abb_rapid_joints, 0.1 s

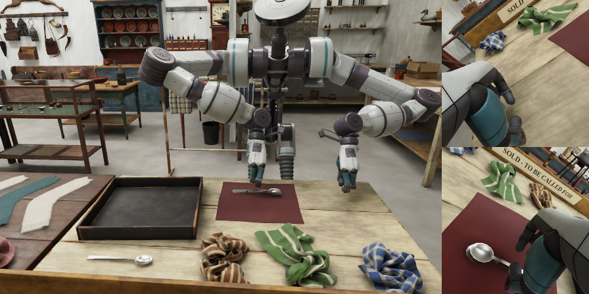R joints -58 144 52 135 33 -79 121, 537 -82 849, 0 0 -100, 99 -12 0, 12, tips 25 35 133, 26 81 136, 9 54 93. L joints 54 68 -56 137 24 -73 69, 529 243 834, 0 1 -100, -100 0 0, 13, tips 24 -35 134, 26 -82 135, 8 -54 93. Torso joints 458. Base. Camera 1575 -107 1402, -93 -11 -36, -11 99 -2
T_ROB_R: MoveAbsJ [-57.7,143.8,51.7,135.0,33.2,-78.7,121.3], vmax, fine, tool0;
T_ROB_R: g_MoveTo 12.2;
T_ROB_R: Set_thumb [24.6,35.0,133.4];
T_ROB_R: Set_index [26.2,80.8,135.6];
T_ROB_R: Set_middle [8.8,54.2,93.1];
T_ROB_L: MoveAbsJ [54.1,67.6,-55.8,137.0,24.2,-73.1,68.8], vmax, fine, tool0;
T_ROB_L: g_MoveTo 12.8;
T_ROB_L: Set_thumb [24.2,-34.7,133.7];
T_ROB_L: Set_index [25.7,-81.6,135.2];
T_ROB_L: Set_middle [8.5,-54.2,92.8];
Set_torso [458.3];
Set_base [0.0,0.0,0.0];

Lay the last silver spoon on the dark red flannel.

T_ROB_R: MoveAbsJ [-55.6,142.4,52.1,136.1,35.0,-78.3,120.0], vmax, fine, tool0;
T_ROB_R: g_MoveTo 12.6;
T_ROB_R: Set_thumb [24.7,35.1,133.4];
T_ROB_R: Set_index [26.2,80.9,135.6];
T_ROB_R: Set_middle [8.8,54.2,93.2];
T_ROB_L: MoveAbsJ [54.2,67.5,-55.8,137.1,24.2,-73.3,68.8], vmax, fine, tool0;
T_ROB_L: g_MoveTo 13.0;
T_ROB_L: Set_thumb [24.3,-34.7,133.7];
T_ROB_L: Set_index [25.6,-81.3,135.1];
T_ROB_L: Set_middle [8.5,-54.4,92.5];
Set_base [0.0,-0.2,0.0];
